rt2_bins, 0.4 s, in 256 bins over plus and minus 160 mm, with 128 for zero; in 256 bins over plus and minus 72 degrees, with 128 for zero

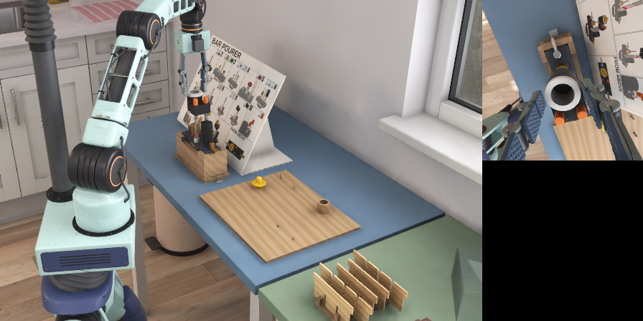R 292 541 257, 1 -2 -100, 93 36 0, 53. Base. Camera 188 -1323 1001, 12 87 -48, 99 -13 1

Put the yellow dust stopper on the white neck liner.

0 143 110 151 130 129 128 210 128 128 128
